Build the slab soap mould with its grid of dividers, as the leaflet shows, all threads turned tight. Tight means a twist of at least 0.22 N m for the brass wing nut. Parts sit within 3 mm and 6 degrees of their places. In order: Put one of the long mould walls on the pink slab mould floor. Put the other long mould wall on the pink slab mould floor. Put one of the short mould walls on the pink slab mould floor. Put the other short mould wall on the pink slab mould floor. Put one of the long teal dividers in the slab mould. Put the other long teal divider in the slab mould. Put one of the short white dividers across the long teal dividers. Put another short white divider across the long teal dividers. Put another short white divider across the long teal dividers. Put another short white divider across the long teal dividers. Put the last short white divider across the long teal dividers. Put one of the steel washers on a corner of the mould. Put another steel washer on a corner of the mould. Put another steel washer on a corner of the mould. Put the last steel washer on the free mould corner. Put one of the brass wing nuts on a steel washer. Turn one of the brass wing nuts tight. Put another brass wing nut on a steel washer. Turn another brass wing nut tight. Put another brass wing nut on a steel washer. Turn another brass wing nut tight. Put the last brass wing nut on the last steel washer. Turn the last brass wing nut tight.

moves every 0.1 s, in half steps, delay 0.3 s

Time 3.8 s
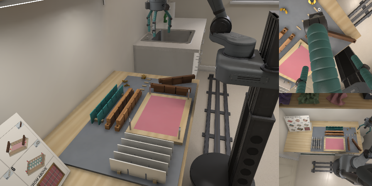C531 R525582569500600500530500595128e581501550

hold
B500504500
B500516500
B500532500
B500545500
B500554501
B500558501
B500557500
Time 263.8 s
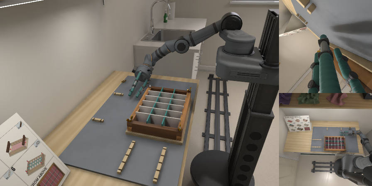C531 R488654516464535414513594533041e564598568

R468506599579462527500
R471508594580456525500
R472506591578450519500
R474504591577446513500
R472504593575442508500
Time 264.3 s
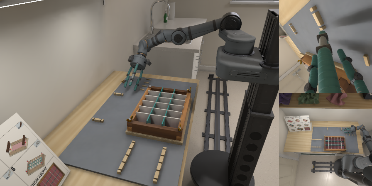C531 R481652539471570435481563576059e556582571

R473506595573440500500e432466465
R472504593563444495500
R475502586551450490500
R479498571537464491500
R485502548525478493500
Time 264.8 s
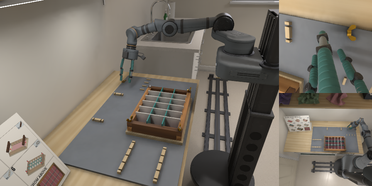C531 R474653564486597481434505575059e539572564

R491500527513490496500
R496500509506496498500
hold
hold
R499522498
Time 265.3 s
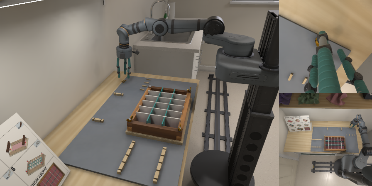C531 R469653578493600502418494557059e530570561

R498542499
R496538499
R496522501
R500510500
R501504502
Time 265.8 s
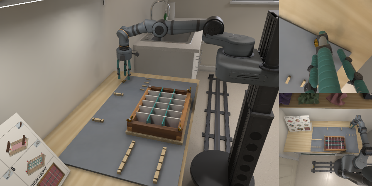C531 R469659578494600503418493557059e529574560

hold
R500502500500498500482
R500502500
R500502500
R500502500
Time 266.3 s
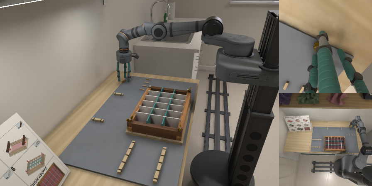C531 R469661578493600503418493557059e529575560

hold
hold
hold
hold
R499500498500502500500
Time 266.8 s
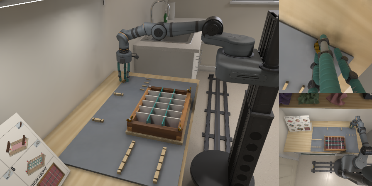C531 R469661578493600503418493556041e529575560

R503486489497512503500
R506474477491524505500
R512476470485540506500e530494512
R512488461479552508500
R511496457475558507500
R510498462474560505500
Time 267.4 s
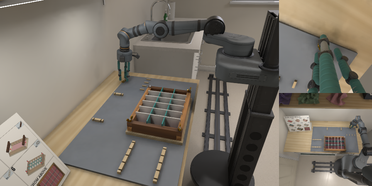C531 R470657574490600498429494570041e533573561

R510498464472560504500
R509496466472558504500
R510496468471558500500
R508498471468556499500
R506498471468556497500e534502511
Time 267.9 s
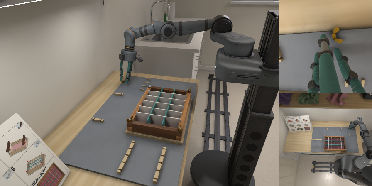C531 R473656564480597483477512597041e545576564

R508496471467556495500e531504508
R508496471465554493500
R507498473464554491500
R509500473464552490500
R507494473464552490500
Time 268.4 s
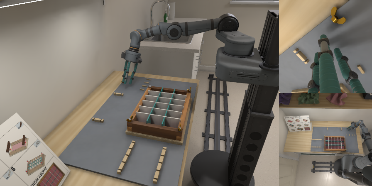C531 R475655556471590468528540587041e553578566

R509496474463550488500
R509496473460548484500
R507496473460548482500
R505498474460546482500
R507498473457544481500
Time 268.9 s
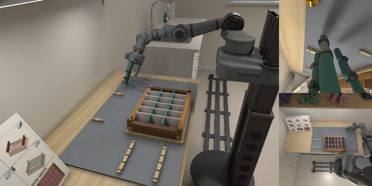C531 R477654549463582456564557551041e560581567

R509496473457542479500
R509496473456540477500
R509496473456540477500
R509496473456538475500
R508494471455536473500
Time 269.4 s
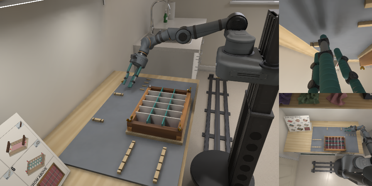C531 R479653541455568442587549491041e566585569

R508496471454534471500e515518500
R510496468454532471500
R512494468452530470500
R511492466451530468500
R510496464451526468500
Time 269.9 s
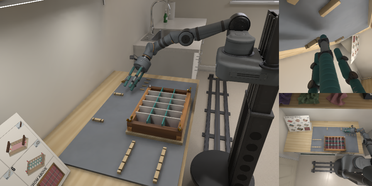C531 R481653533450554433584513447041e571589568

R512496461454524469500
R511496466459520472500
R510498470466514476500
R507512479480508487500
R503524489492502494500
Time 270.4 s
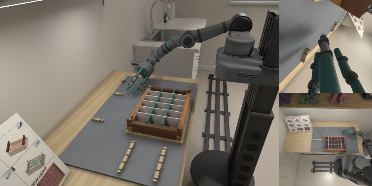C531 R485651523446538425566463434041e573591566

R501518496498500499500
R500506500
hold
hold
R492486523506502492500
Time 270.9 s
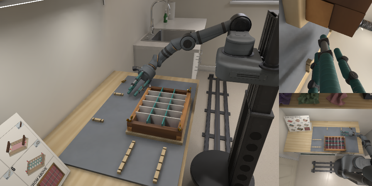C531 R485654520445534424560453436041e573594565

R483476551515504481518e484444515
R474484582527510465500
R469502604540516449500
R466508614551522438500
R466510616557528436500
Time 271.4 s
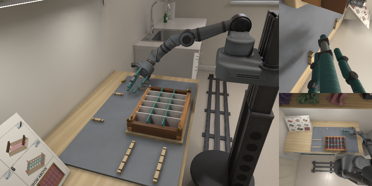C531 R483651530448549430551452428046e569584568

R467506611558530442500e394408472
R469504609558530448500e391450460
R469502602552528456500e401484458
R472502591545524466500e412512461
R481500572533518478500e435526471
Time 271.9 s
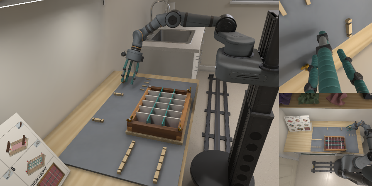C531 R474653561476594475509477403059e543558566

R487502549523510485500
R494500529512504492500
hold
hold
hold
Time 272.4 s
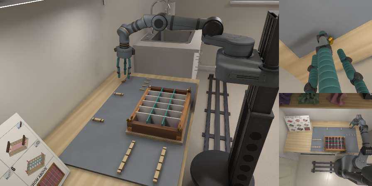C531 R469653577493600501494501400059e529564560

R496522501
R494542502
R496540501
R496522501
R498508501
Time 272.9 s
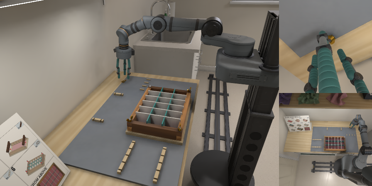C531 R469657578494600502494502400059e527567559

R501506502
hold
R500502500500500500482
hold
R500502500
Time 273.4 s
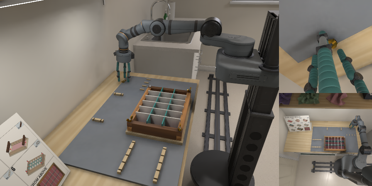C531 R468661578494600502494502400059e527570559

hold
hold
hold
hold
hold
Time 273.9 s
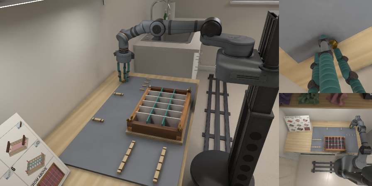C531 R468661578494600502494502400041e527570559

R499498496
R504486484497488503500
R508474471493474504500
R517476458488458508500
R518488445482446511500
R518494445482440516500e541484520
R515496450480438518500
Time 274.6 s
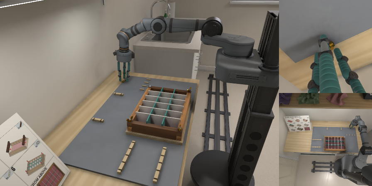C531 R469658574491600498507499400041e530564560

R516496454481440522500
R514498454484440523500
R513496457485440527500
R511496457485440529500
R512496461486444531500
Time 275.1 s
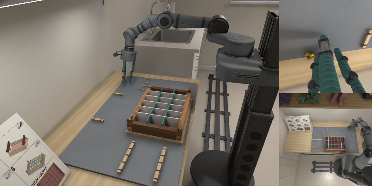C531 R474656560483595476559490420041e540561565

R512496461487444535500
R512496461488446537500e532536518
R512496461489448541500
R512494461489450543500
R512494461492450544500
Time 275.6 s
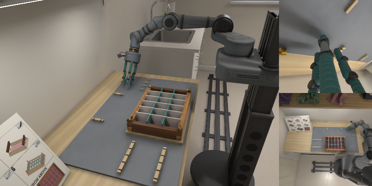C531 R477655549475585454593507463041e547567569

R512496461492452546500
R512496461493454548500
R512494461494458552500
R513494459494460554500e527558501
R515494456494462554500
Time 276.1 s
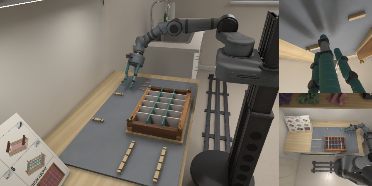C531 R480654538470570435590543504041e554577571

R514494454495464555500
R514494454496468557500
R517494451496470557500
R517494451496476551500
R515498456498482542500
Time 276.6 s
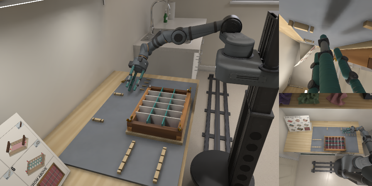C531 R484652527465550421552581528041e562591570

R511512472497490526500
R504524486499494511500e491514496
R501518496e490500501
R499508498500500500500e494494500
Re500500500
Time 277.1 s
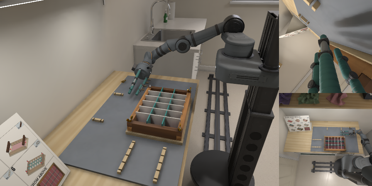C531 R488653516464535414514594532041e565600567

hold
hold
hold
hold
R493486521501506483500
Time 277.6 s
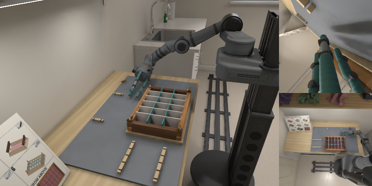C531 R488654516464534413513594532041e564600567

R487476541502516464518
R480482560502528443500
R479496566504538426500
R477504567506546419500
R478506562507552421500
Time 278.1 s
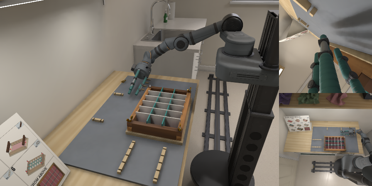C531 R486651522464542417533589531042e562590570

R482504559508556425500e465430500
R483504557509562429500e465438495
R483504557510566433500
R484504554511570437500
R484504552515574442500
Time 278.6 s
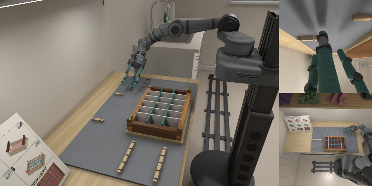C531 R480652539469570435591542503059e552571572

R484504554516578448500
R483502557518580453500e464468475
R482502559521582457500e461484472
R480504560523584462500e458490468
R478504562525584470500
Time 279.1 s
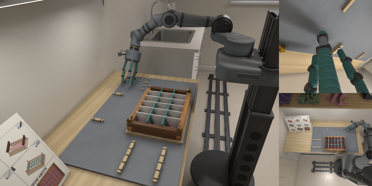C531 R476653554478590463581495442059e542558567

R481504564523578477500
R482500559520568484500
R486502552518552489500
R488502539514536492500
R494502523509518495500
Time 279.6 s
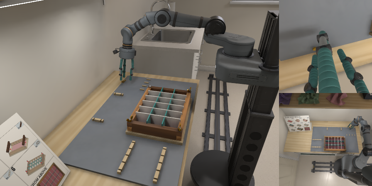C531 R471653571489599493517495402059e531559561

hold
R500500500
hold
R498504499
R496522499
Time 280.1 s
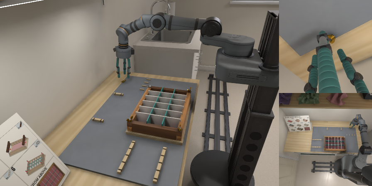C531 R469653578494600503495502400059e527562559

R496540501
R497536503
R496522501
R498510501
R500504500
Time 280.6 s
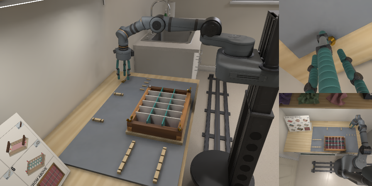C531 R468659578494600503495502400059e526568558

hold
R500502500500500500482
R500502500
R500502500
hold
